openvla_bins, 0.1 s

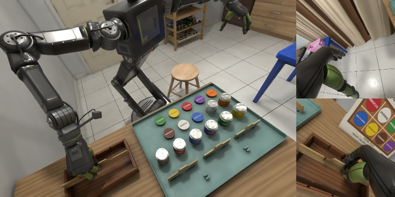R -190 255 500, 15 69 71, 38 62 -68, 0, tips 15 39 124, 24 53 126, 6 55 125, -10 41 59, -21 40 53. L 455 -368 730, 16 67 73, -77 -38 52, 96, tips 15 12 123, 21 -106 124, 4 -106 125, -13 -107 122, -28 -104 102. Base. Camera 570, -17 -67 -73

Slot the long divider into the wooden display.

128 129 129 128 128 128 0 128 130 127 128 127 128 128 127 128 128 128 127 128 129 127 128 128 128 128 128 128 255 128 128 128 128 128 128 128 128 128 128 128 128 128 128 128 128 128 128
